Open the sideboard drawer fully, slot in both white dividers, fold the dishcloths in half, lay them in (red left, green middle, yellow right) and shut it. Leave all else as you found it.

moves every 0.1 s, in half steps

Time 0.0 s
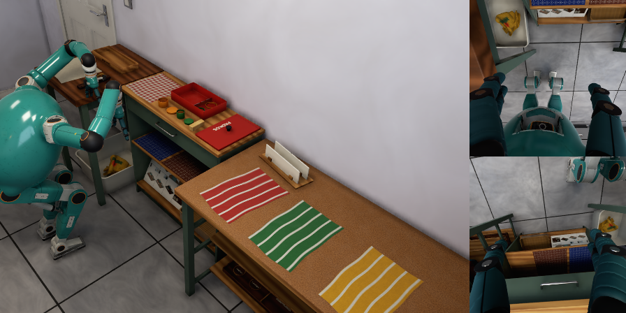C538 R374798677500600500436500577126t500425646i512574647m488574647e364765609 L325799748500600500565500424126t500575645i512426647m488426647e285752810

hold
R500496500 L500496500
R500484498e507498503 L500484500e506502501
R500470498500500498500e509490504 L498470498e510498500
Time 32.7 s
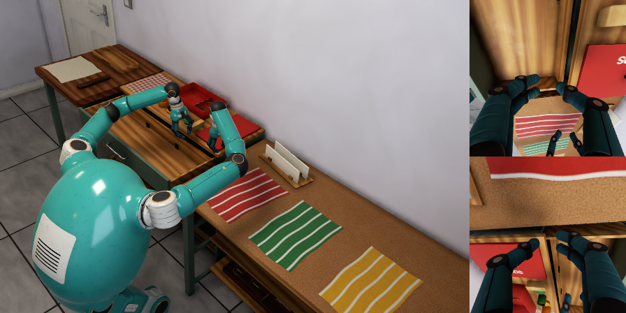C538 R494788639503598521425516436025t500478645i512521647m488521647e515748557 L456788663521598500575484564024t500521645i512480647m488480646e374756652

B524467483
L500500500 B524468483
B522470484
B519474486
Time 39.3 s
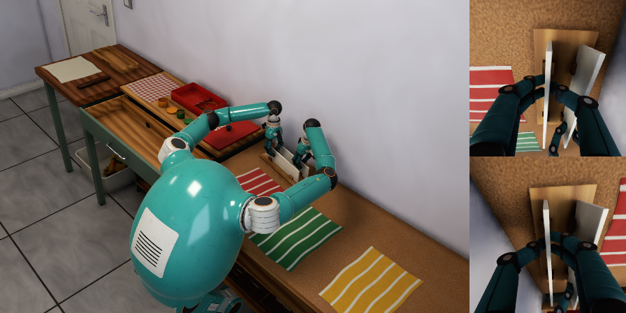C538 R590806636494599513418502443000t500492645i512508646m488508646e600757554 L563804654509599489584498554000t500508645i512491647m488491646e485763656

R500486500 L500484500
R500470500 L500470500
R495456495 L495458497
R487450486 L485450489
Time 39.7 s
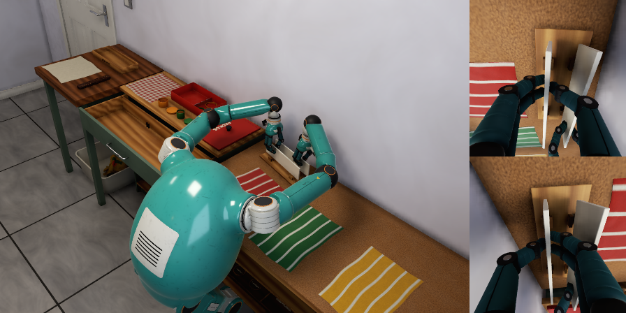C538 R590800635494599513418502443000t500492645i512508646m488508646e600755554 L562798654509599489584498554000t500508645i512491647m488491646e485760656

R480450482500504500500 L475450487
R477452480500512502500e510474488 L463452491e466464513
R483458485500522502500 L456460503e454460516
R492464491502534500500 L453466520e452472514
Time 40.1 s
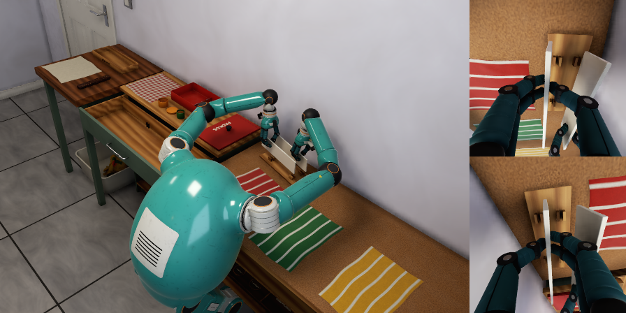C538 R586790632495599513413502450000t500492645i512508646m488508646e602749552 L555788653509599490584498554000t500508645i512491647m488491646e478753659

R493468497502540500500 L453470530e455484511
R495468497502540502500 L452470534e461486510
R490466492502540502500 L452470534e459476509
R484468483500540502500 L450472535e450468506
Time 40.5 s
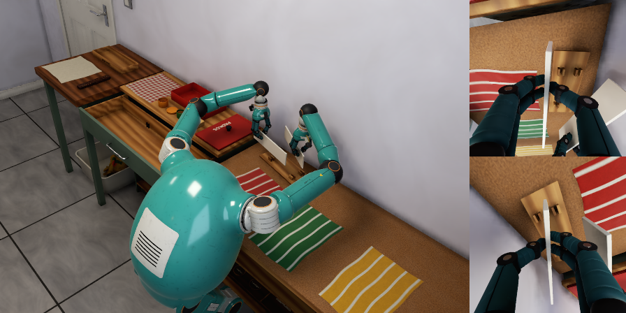C538 R584783631499599515403502478000t500492645i512508646m488509646e602746551 L545782660509599489584498554000t500508645i512491647m488491646e469749661

R477466478502540500500 L450470535e452468504
R473468479502540500500 L452472533500498500500t500473483m500522488
R472476481502540502500 L452478533498490500500
R468482484502542502500e496484503 L452484534498478500500
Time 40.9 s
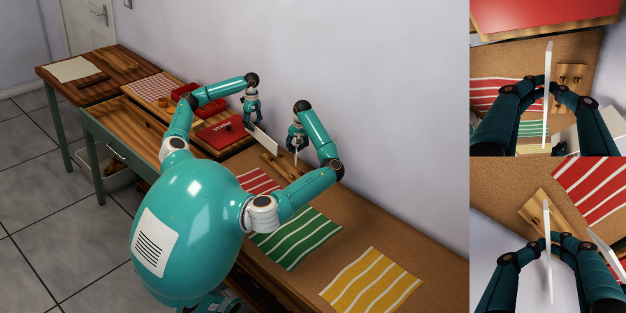C538 R579777626503599516400502508000t500492645i512508646m488509646e602743550 L534776667509599489582498557000t500508645i512491647m488491646e460744662

R463490487502542500500e494472501 L450492537500464498500
R460496492502540500500e491468504 L450496535500454498500
R462498496502540502500 L450498533498450498500
R465500501500542502500 L452500533498450498500
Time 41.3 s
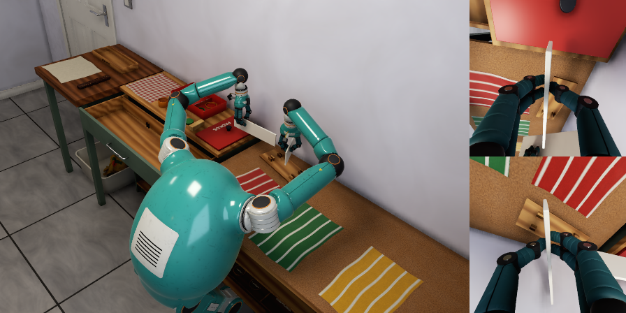C538 R571775624508598516407502537000t500492645i512508646m488509646e601738550 L524775675513599492561498580000t500508645i512492647m488491646e448744662

R471498506502542502500 L456498532498450498500
R476498511502540500500 L459500527498448498500
R482500514502540500500e477474517 L467500517500448498500e475498497
R483500518502540502500e475470515 L479500506500450498500e468488492
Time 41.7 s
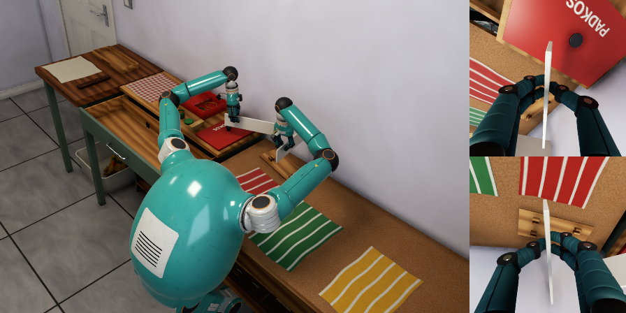C538 R566775626512598513420502561000t500492645i512508646m488509646e596735555 L516775680516599496531499595000t500508645i512492647m488491646e439743661

R485498517502540502500 L489498498498450498500
R485498515502540500500 L495496497497448496500
R485502515502540500500 L500504498498450498500
R483498518504540499500 L500500500500450498500
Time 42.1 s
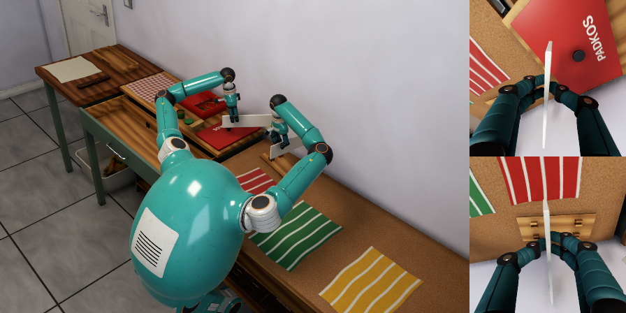C538 R563775630516598510446501584000t500492645i512508646m488509646e591732560 L514775680518598503489500599000t500508645i512492647m488491646e435741659

R487500515502534500500 L500498500500458498500
R490500510502524500500 L500498498500468498500
R493500506502514500500 L500500498498482498500
L500500500500492498500
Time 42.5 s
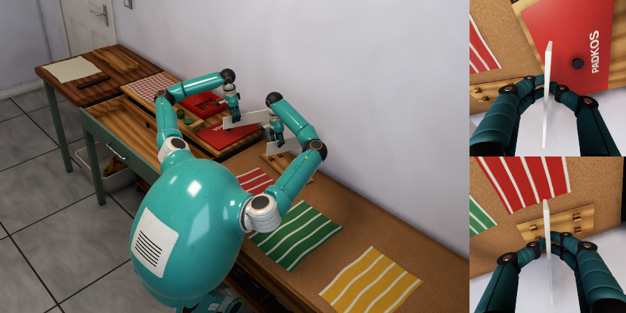C538 R560775632518598507463500593000t500492645i512508646m488509646e587732563 L514775680518598506465500594000t500508645i512492647m488491646e434741659

R500498500500502500500
L500498500500500500500
hold
Rm500476487
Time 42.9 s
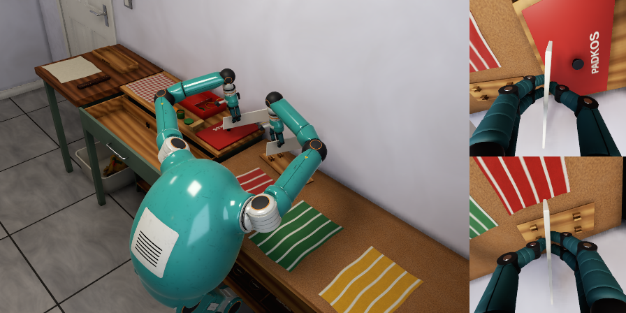C538 R560775632518598507464500593000t500492645i512508646m488509646e586732563 L514775680518598507464500593000t500508645i512492647m488491646e434741659

B498502501
R500500500 B493506502
B486512504
B478518506
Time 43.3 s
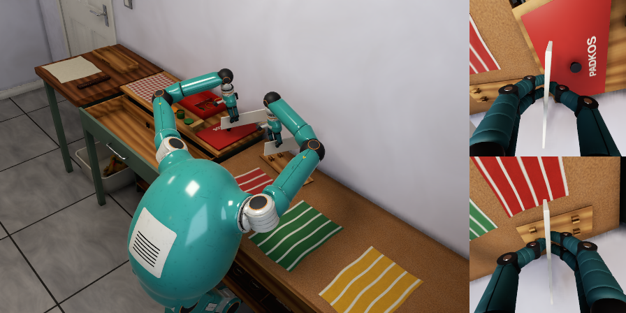C538 R557776632517598507463500593000t500492645i512508646m488508646e583732563 L510775680517598507463500593000t500508645i512492647m488491646e430741659

Lt500474484m500523487 B471524508
B466529509
B462532510
B459534511
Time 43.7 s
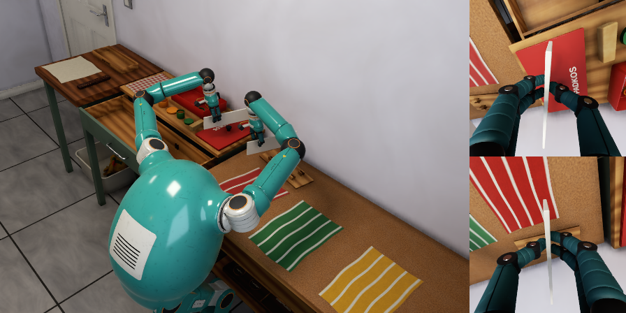C538 R535775632517598508461500592000t500492645i512508646m488508646e563732564 L487775679517598507461500592000t500508645i512492647m488491646e408741655

B458534511
B458534511
B460533511
B463531510
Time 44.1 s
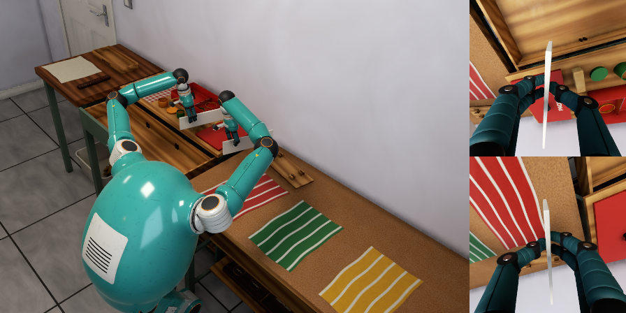C538 R508775630517598508458500591000t500492645i512508646m488508646e539732563 L459775676517598508458500591000t500508645i512492647m488491646e381741649

B467527509
B472523508
L504500499 B479517506
B486511504
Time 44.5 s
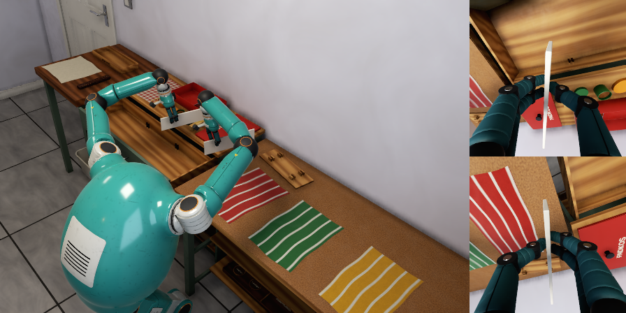C538 R489775629517598509456500590000t500492645i512508646m488508646e522732563 L439775673517598508456500590000t500508645i512492647m488491646e362741645

B494505502
B499503502
B501506505
B500512510
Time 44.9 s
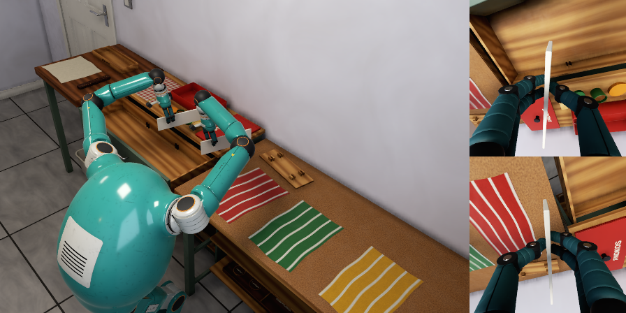C538 R487775630517598509455500589000t500492645i512508646m488508646e519732564 L436775673517598508455500589000t500508645i512492647m488491646e358741645

B499518514
B498523518
B498528522
B498531526
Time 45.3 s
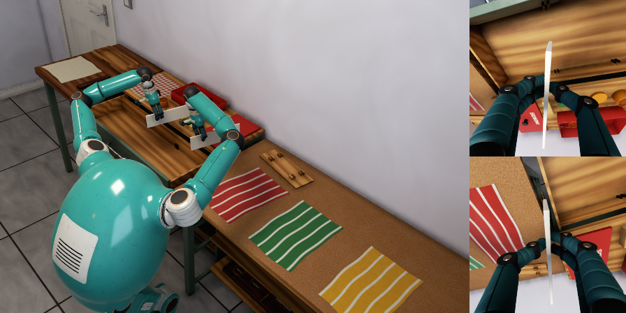C538 R473775639516598510450500587000t500492645i512508646m488508646e509732574 L419775679516598509450500587000t500508645i512492647m488491646e344741647

B499533527
B498535529
B498536530
B498537531
